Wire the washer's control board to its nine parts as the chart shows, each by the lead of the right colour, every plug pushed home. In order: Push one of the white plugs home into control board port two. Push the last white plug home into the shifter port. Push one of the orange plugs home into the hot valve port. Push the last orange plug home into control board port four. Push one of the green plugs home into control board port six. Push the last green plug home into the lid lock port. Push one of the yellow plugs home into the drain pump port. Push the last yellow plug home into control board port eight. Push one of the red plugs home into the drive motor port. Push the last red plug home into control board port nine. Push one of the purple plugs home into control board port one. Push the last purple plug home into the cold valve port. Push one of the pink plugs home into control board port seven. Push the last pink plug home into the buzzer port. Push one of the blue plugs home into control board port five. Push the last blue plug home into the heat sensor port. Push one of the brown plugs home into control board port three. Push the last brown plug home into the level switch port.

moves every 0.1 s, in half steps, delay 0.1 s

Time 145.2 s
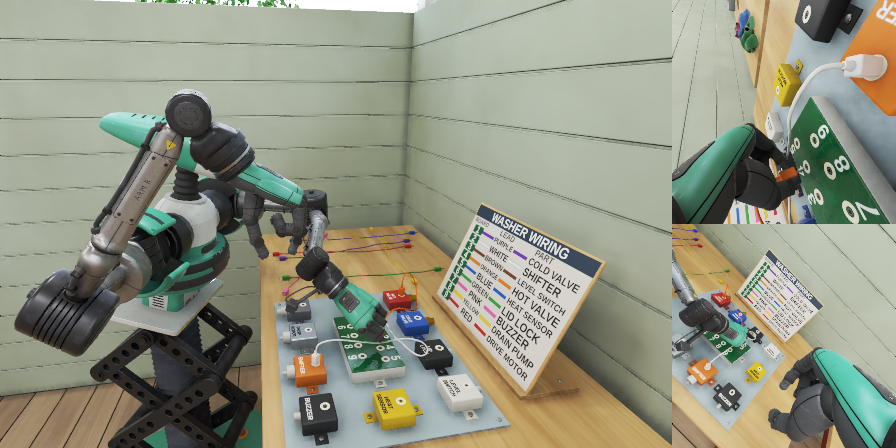C518 R480552385499600500591502541016t515525624i515568626m507543574r490540566l479539560e410569369 L524628440560573532460493591002t515466624i516441625m507456564r490458557l478459552e482579532

hold
hold
hold
hold
L501504506489494496500
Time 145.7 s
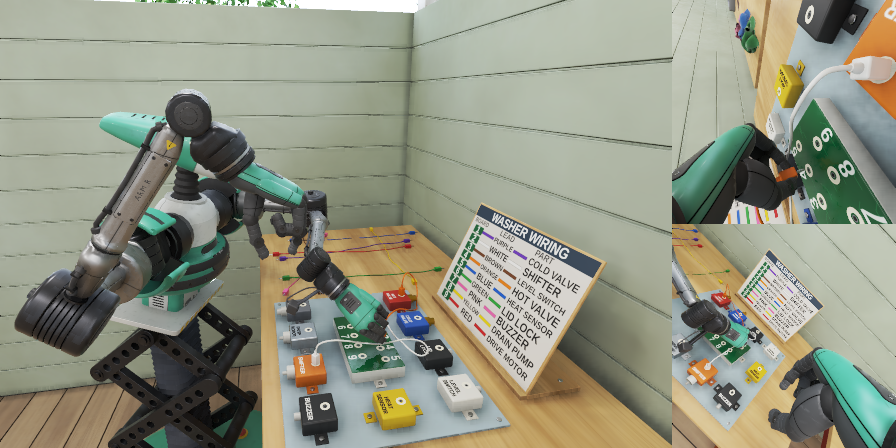C518 R480552385498600500591502541016t515525624i515568626m507543574r490540566l479539560e410569369 L524628439560573532460493591002t515466624i516441625m507456564r490458557l478459552e482579531

L503506513479490492500
L504508511483492492500t500492498i501508498r500499499
L505508505t500493498
L504508501
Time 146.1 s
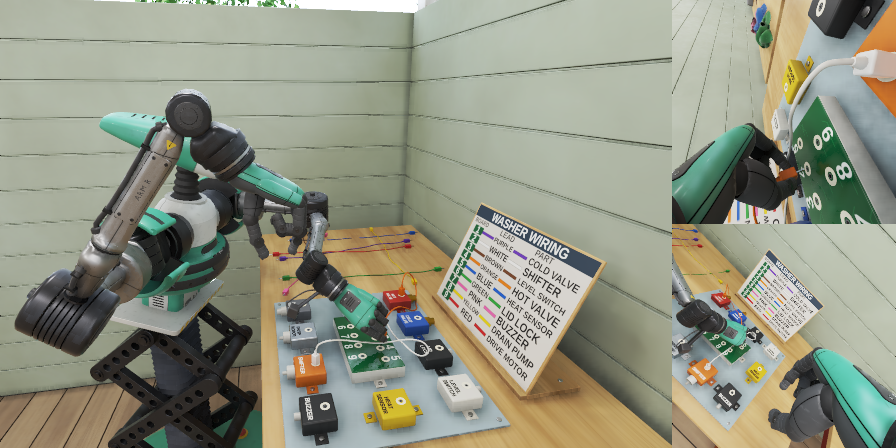C518 R480552386498600500591502541016t515525624i515568626m507543574r490540566l479539560e410569369 L525629441562574527455504589002t515466624i516441625m507456564r490457557l478459552e483581534

L506506501t501492498
L508504502
L508504502
L506506501
